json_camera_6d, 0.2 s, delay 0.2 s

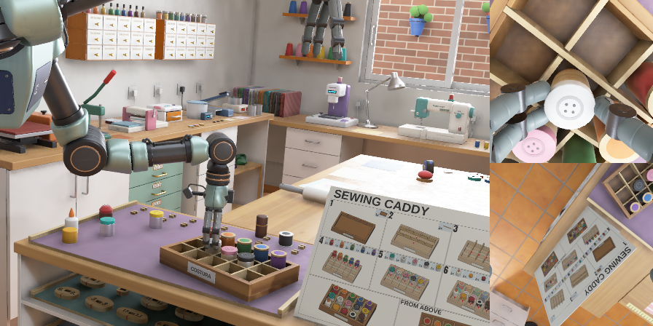R 145 -211 1131, -8 98 21, -20 -22 95, 126, tips 0 -75 146, 12 74 147, -12 74 147. L -79 192 1535, -8 97 21, 11 -20 97, 33, tips 0 25 145, 12 -24 146, -12 -25 146. Base. Camera 1436, 7 -97 -21
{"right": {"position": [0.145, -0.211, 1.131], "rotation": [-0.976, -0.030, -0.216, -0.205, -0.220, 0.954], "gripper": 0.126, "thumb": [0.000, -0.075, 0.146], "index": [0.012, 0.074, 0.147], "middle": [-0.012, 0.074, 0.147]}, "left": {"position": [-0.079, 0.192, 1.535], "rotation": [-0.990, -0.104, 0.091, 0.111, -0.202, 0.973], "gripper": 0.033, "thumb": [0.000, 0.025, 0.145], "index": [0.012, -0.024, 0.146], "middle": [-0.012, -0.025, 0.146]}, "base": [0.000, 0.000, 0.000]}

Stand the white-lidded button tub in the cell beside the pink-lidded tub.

{"right": {"position": [0.145, -0.211, 1.131], "rotation": [-0.976, -0.031, -0.216, -0.205, -0.220, 0.954], "gripper": 0.126, "thumb": [0.000, -0.075, 0.146], "index": [0.012, 0.074, 0.147], "middle": [-0.012, 0.074, 0.147]}, "left": {"position": [-0.080, 0.196, 1.535], "rotation": [-0.991, -0.102, 0.092, 0.111, -0.203, 0.973], "gripper": 0.038, "thumb": [0.000, 0.029, 0.145], "index": [0.012, -0.028, 0.146], "middle": [-0.012, -0.028, 0.146]}, "base": [0.000, 0.000, 0.000]}
